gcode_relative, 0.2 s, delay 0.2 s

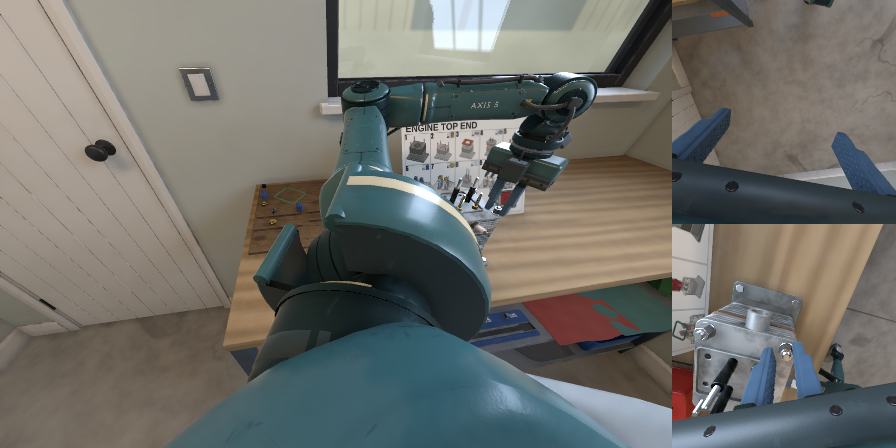R -206 -545 174, 0 -1 -100, -77 64 0, 19. L 488 53 224, 0 0 -100, 0 100 0, 110. Base. Head -77 40. Camera 48 -83 455, 17 -75 -64, -98 -22 0

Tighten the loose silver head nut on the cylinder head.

T1 G91 G1 X0.0 Y0.0 Z0.0 A0.0 B0.0 C6.0 S19.4
